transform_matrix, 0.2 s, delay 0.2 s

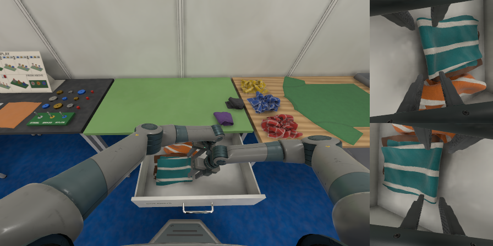R 427 -48 691, -1 43 -90, 2 -90 -43, 37. L 552 -46 691, 0 43 -90, -2 90 43, 38. Base. Head 0 48. Camera 135 -2 1468, 67 0 -75, 0 -100 0
right matrix: 1.000 0.017 -0.011 0.427 0.020 -0.903 0.429 -0.048 -0.002 -0.429 -0.903 0.691; gripper: 0.037
left matrix: -1.000 -0.020 -0.001 0.552 -0.018 0.902 0.431 -0.046 -0.008 0.431 -0.902 0.691; gripper: 0.038
base: 0.000 0.000 0.000
head: 0.001 0.838

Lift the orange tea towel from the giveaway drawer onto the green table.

right matrix: 1.000 0.021 -0.003 0.427 0.021 -0.950 0.311 -0.055 0.004 -0.311 -0.950 0.723; gripper: 0.040
left matrix: -1.000 -0.020 0.001 0.552 -0.019 0.949 0.314 -0.053 -0.007 0.314 -0.950 0.723
